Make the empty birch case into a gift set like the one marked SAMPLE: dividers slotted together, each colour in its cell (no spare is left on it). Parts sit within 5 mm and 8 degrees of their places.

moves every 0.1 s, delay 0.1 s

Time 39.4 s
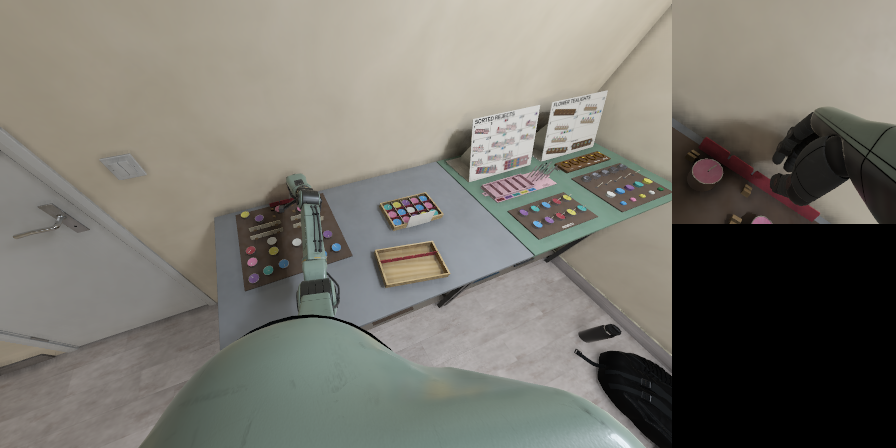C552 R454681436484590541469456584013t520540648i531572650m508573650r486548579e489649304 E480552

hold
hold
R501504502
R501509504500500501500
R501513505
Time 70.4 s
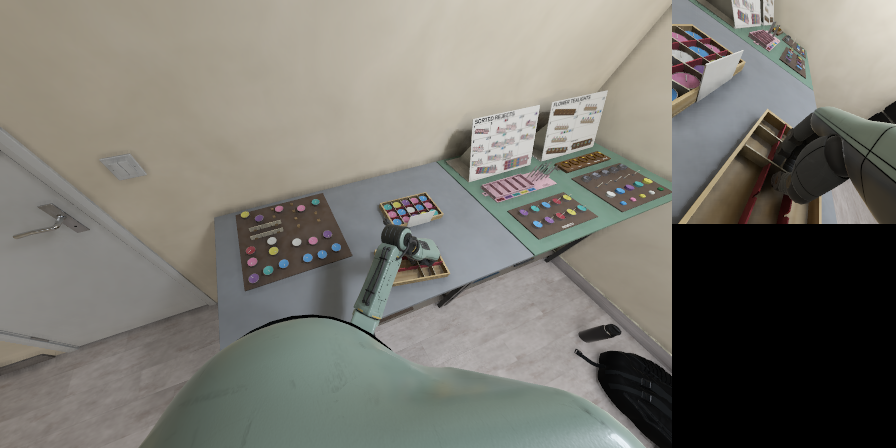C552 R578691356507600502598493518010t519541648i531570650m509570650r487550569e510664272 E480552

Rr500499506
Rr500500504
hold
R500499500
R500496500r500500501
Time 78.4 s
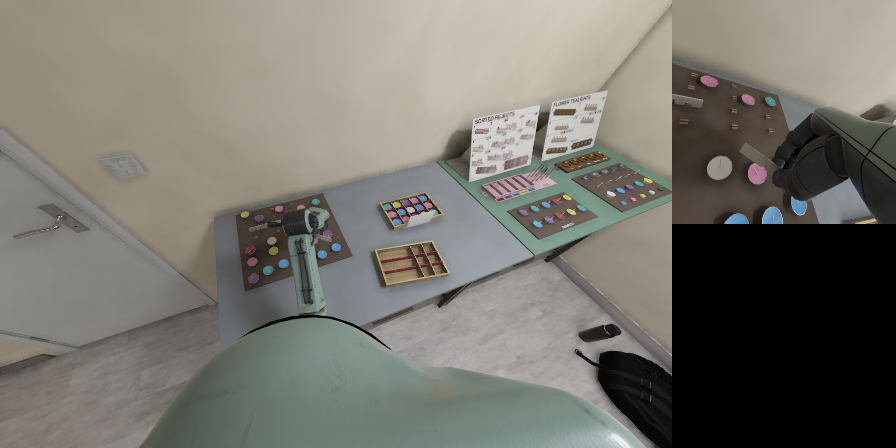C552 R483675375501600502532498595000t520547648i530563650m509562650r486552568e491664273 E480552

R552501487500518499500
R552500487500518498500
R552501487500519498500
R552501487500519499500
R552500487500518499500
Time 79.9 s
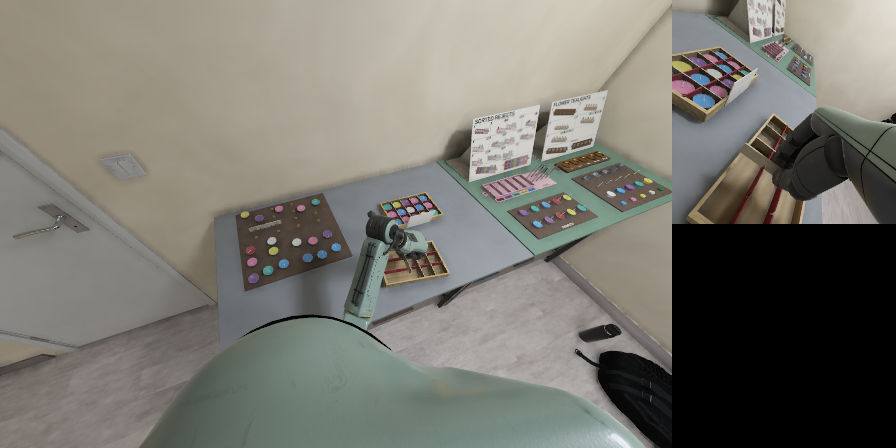C552 R565679355505600502597495523000t520547648i531563650m509562650r486552568e506664272 E480552

R505508499500504499500
hold
hold
R500500500t500512496
hold
R500502499
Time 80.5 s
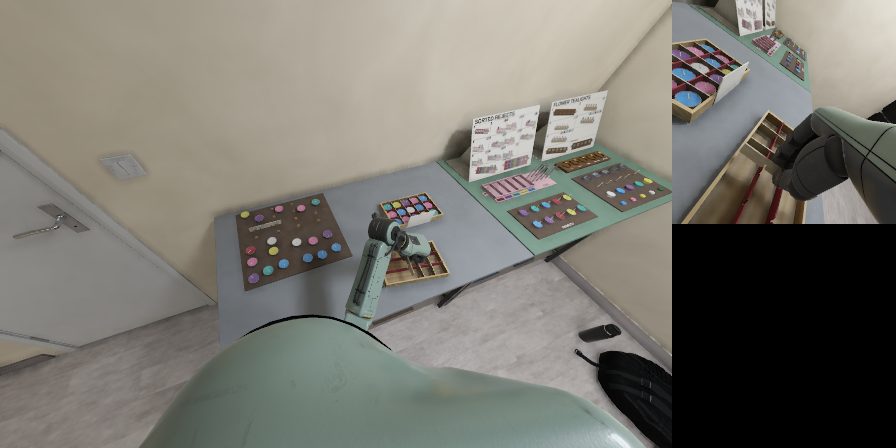C552 R567682354506600501598494519000t519547648i530563650m509562650r486552568e507664272 E480552

R500504498501498499500
R501505497501498498500
R501504498501498498500
R500505499
R500506500
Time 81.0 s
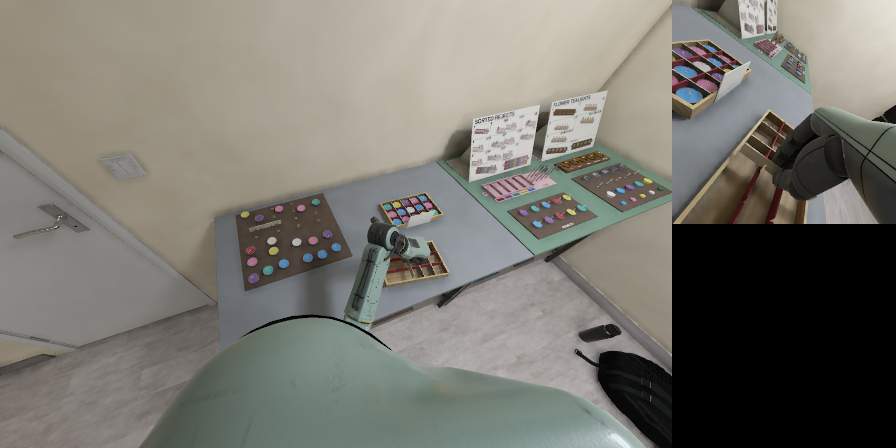C552 R567684354508600503597491521000t519547648i530563650m509562650r486552568e506665269 E480552

R500506500
R500505500
R500505500
R500506500
R500506500
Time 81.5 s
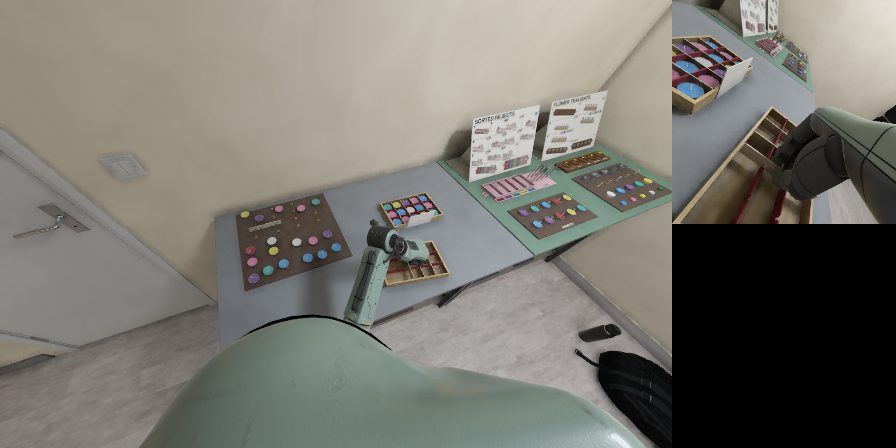C552 R567687354508600503597491521000t519547648i530563650m509562650r486552568e505665267 E480552

R500505500
R500505500
R500505500
R500506500
R499505500
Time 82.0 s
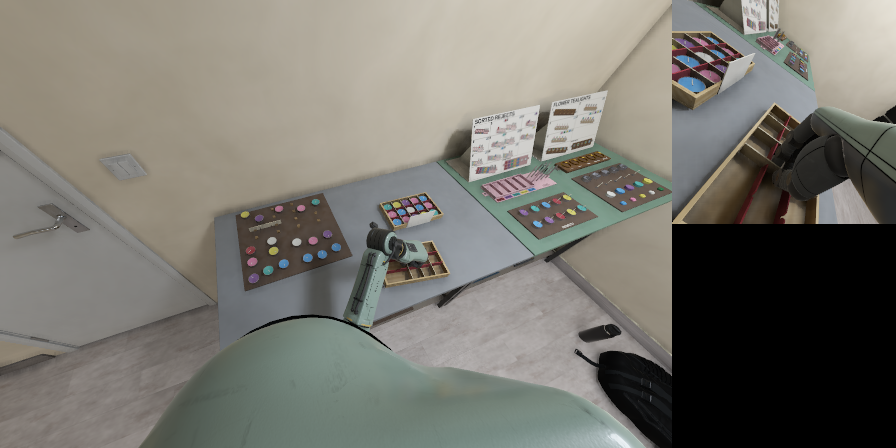C552 R567690354508600503597491521000t519547648i530563650m509562650r486552568e505666266 E480552

hold
hold
hold
Rt500507498i499497499m499496498
R500501500t500501500i500499500m500499500
Rt500499500i500501500m500501500
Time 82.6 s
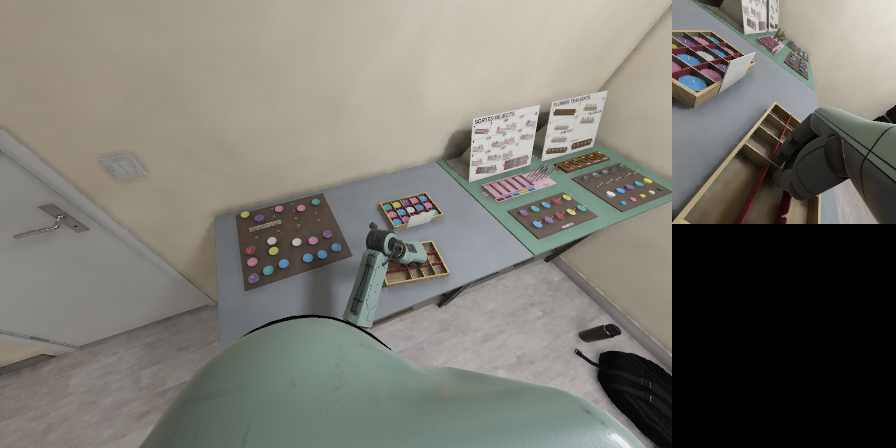C552 R567691354508600503597491521000t519546648i531564650m509563650r486552568e505666266 E480552

hold
Rt500499500i500501500m500501500
Ri500502500m500501500
Rt500496500i500505500m500505500
Rt500492500i500508500m500510500r500498505
Rt500494500r500497508
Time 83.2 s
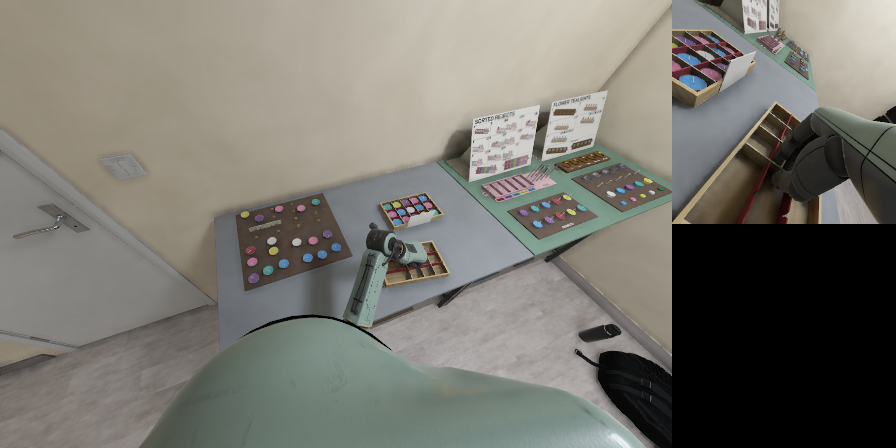C552 R567691354508600503597491521003t519544648i531566650m509565650r486552568e505666266 E480552

Rm500505500r500497508
Rt500501500r500499506
Rr500499504
Rm499500500r500500503
R500499500
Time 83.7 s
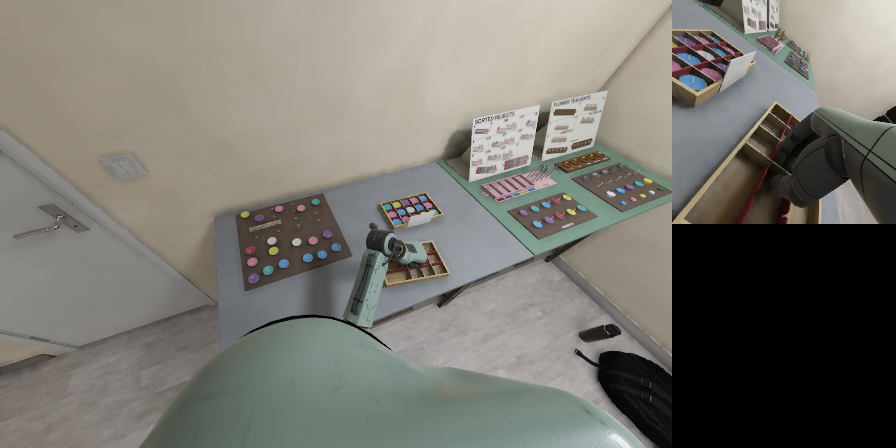C552 R567691354508600503597491521015t519539648i531573650m509573650r487549578e505666266 E480552

R500497500r500500501
R500493500
R499486500
R497478501500498500500
R489475504500494500500
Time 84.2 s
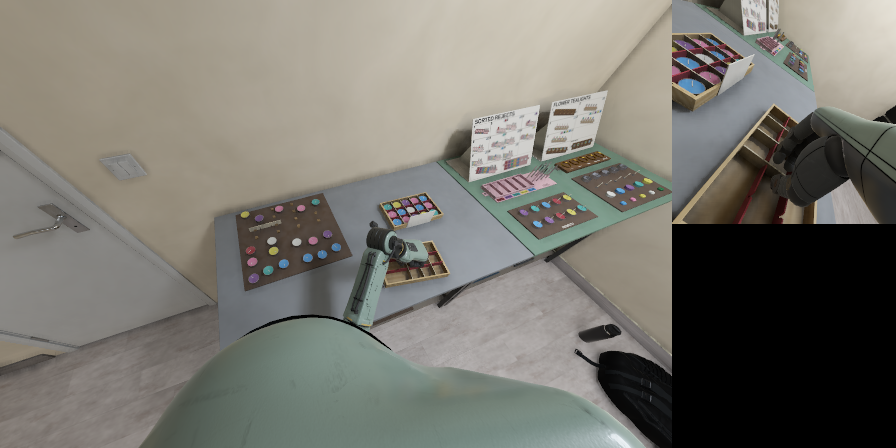C552 R567688354508600503597491521015t519539648i531573650m508574650r487548579e505665267 E480552

R476479508499490500500
R463485511499486501500
R455490514499484501500
R451494516499483501500
R449497517499483501500
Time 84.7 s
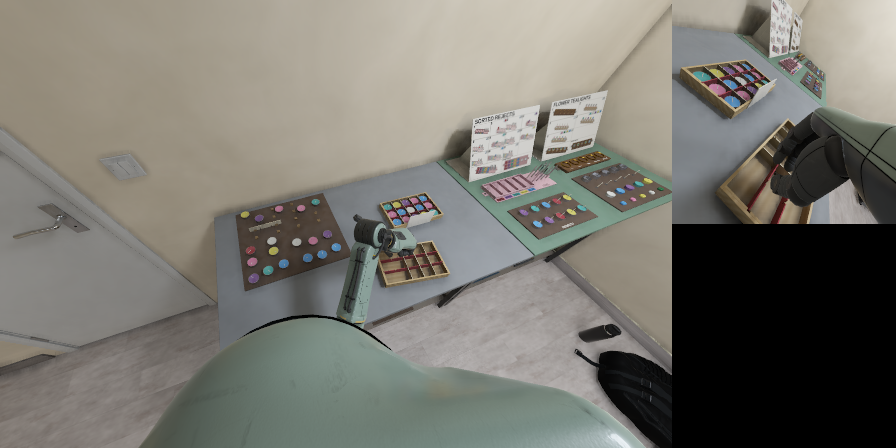C552 R549677359507600503589492544015t519539648i531573650m508574650r487548579e502665268 E480552

R448499517499483501500
R449499517499482501500
R449500517499482501500
R448500517499483502500
R449500517499483502500
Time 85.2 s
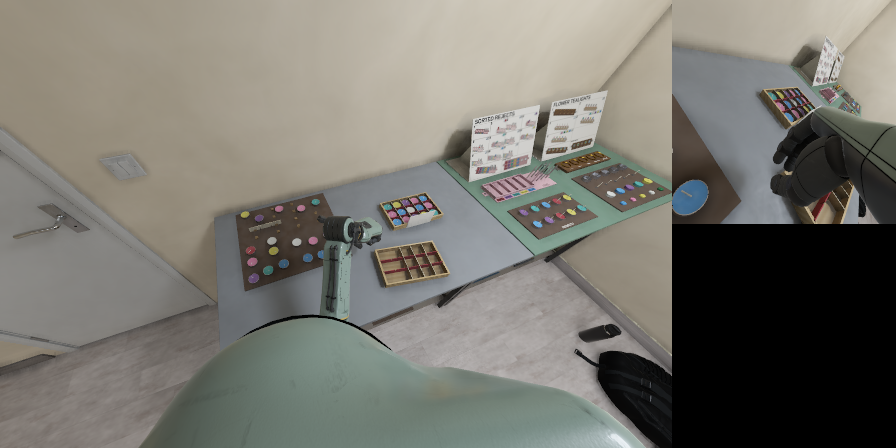C552 R521677369506600503570494571015t519539648i531573650m508574650r487548579e497665269 E480552

R449500517500483502500
R449501517500482501500
R449501517499482501500
R448500517499483502500
R448500517499483502500
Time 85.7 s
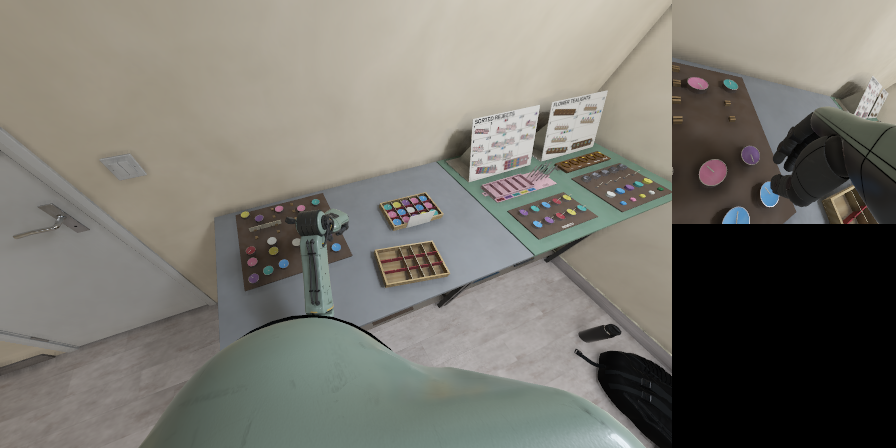C552 R495676377504600503546495589015t519539648i531573650m508574650r487548579e493664273 E480552

R449500517500482501500
R449500517500482501500
R448500517499483502500
R448500517499483502500
R449500517499483501500
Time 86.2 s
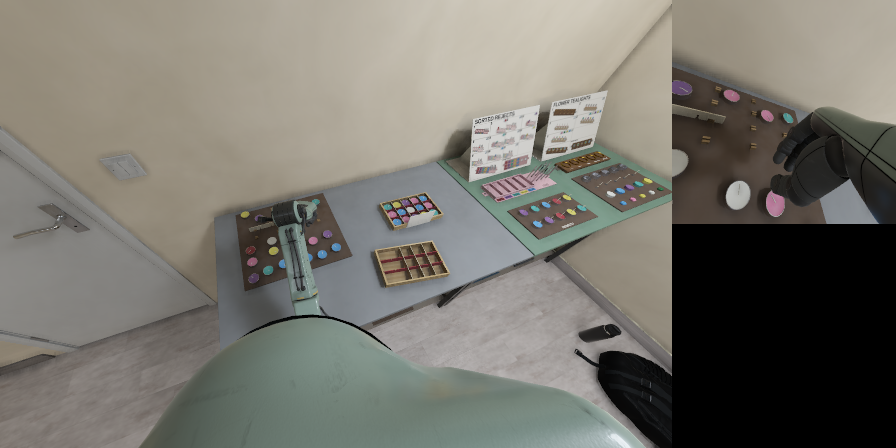C552 R467676386502600502515498599015t519539648i531573650m508574650r487548579e486661282 E480552

R449501517500483501500
R449502517500483502500
R450503517500483502500
R454505516500484502500
R462507513500487502500
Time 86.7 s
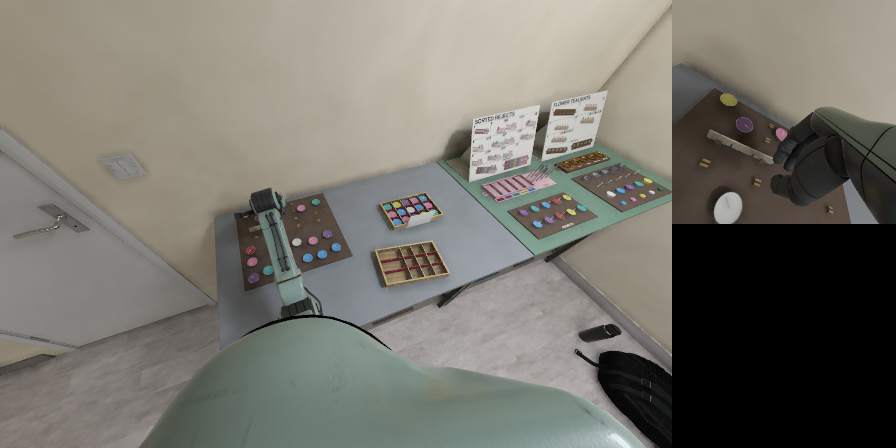C552 R439677396501600500482500598015t519539648i531573650m508574650r487548580e477654293 E480552

R473508509500490501500
R484509505500493501500
R492508502
R498504501500499501500
hold
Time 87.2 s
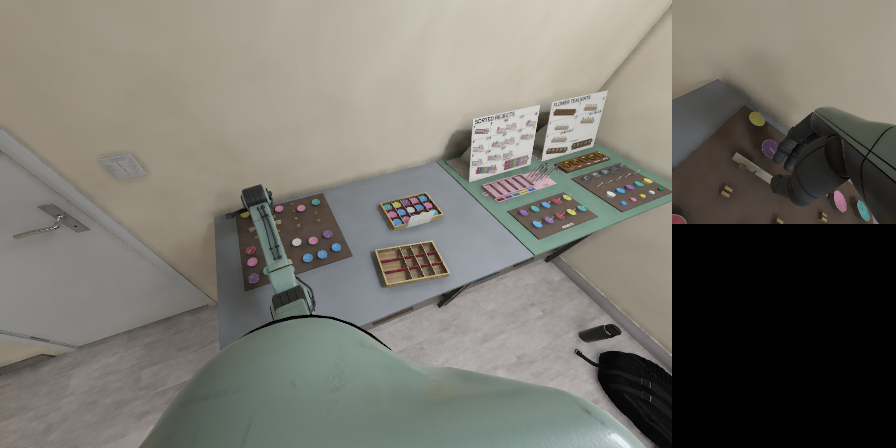C552 R425682400500600499466501594015t519539648i531573650m508574650r487548579e473650298 E480552

hold
hold
R500505500
R500510500501500500500
R499515500
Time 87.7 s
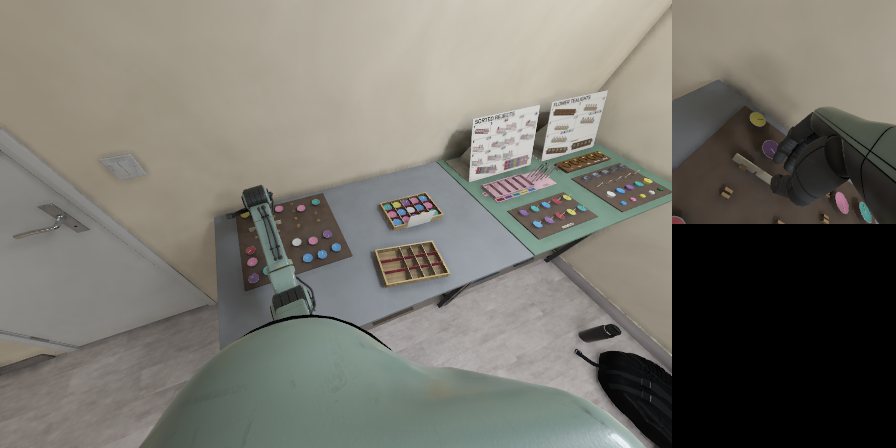C552 R425682400500600500465500594015t519539648i531573650m508574650r487548579e473650298 E480552

R499517500i500499500m500498500
R500514499t500504500i500495500m500495500
R500509499
R500504500i500495500m500495500
Rt500503500i500495500m500495500
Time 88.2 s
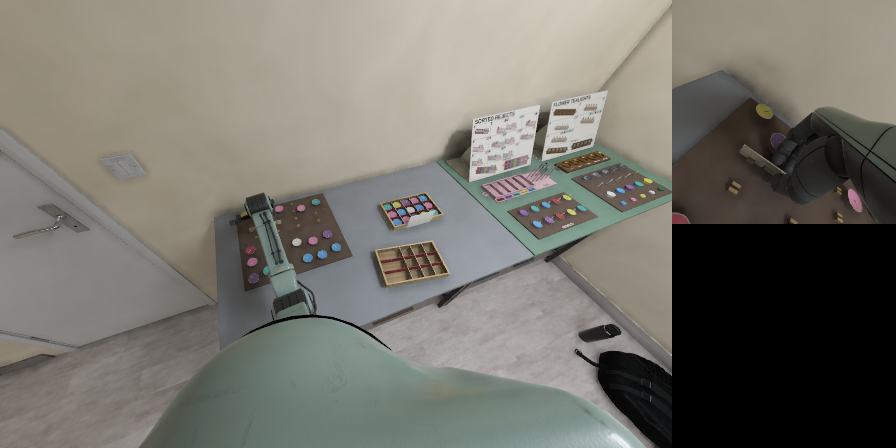C552 R425690400500600500465500594008t519542648i531569650m508570650r487548580e474651296 E480552

Rt500503500i500495500m500495500
Rt500503501i500495500m500495500
Rt500504501
Rt500502499m500499499
Rt501508496i499496498m500497497r500500498
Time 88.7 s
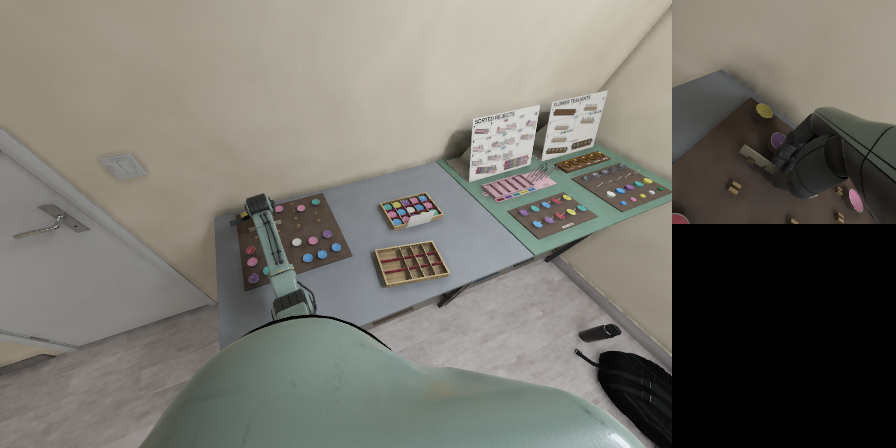C552 R425690400500600500465500594000t519545649i531564650m508564650r487548579e474651296 E480552

Rt502513494i498494497m500494496r500500496
Rt502514495i498493497
Rr500500496
Rr500500497
Rr500500497
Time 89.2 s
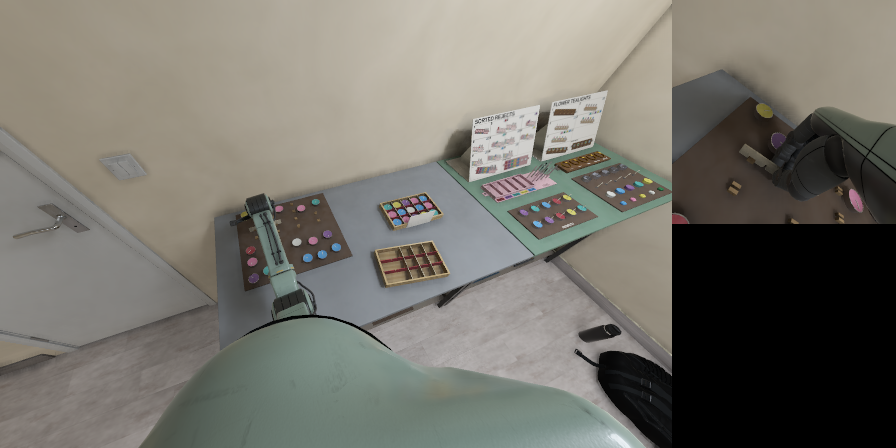C552 R425690400500600500465500594000t520547648i530563650m509563649r487548575e474651296 E480552

Rm499494497r500501497
hold
Rr500501497
R500499500
R500495500r500501497
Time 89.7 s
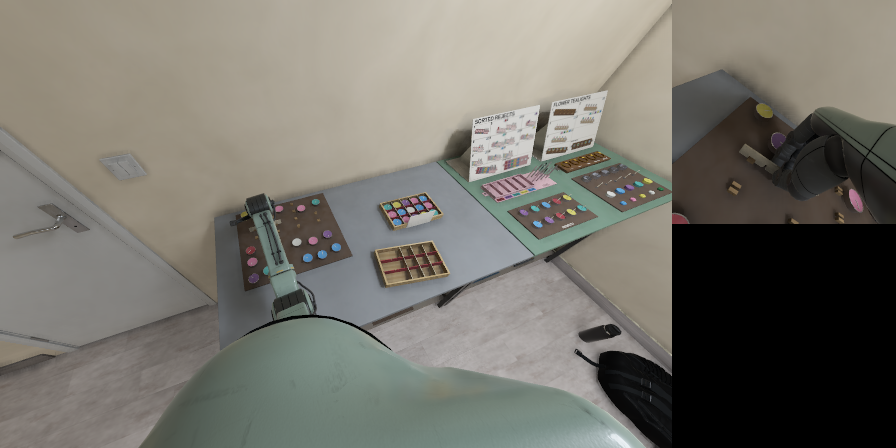C552 R425690400500600500465500594000t520547648i530563650m508563649r487549571e474651296 E480552

R500489500
R500480500
R502473499m499494498r500501499
R509475497500504500500
R519483493500509500500
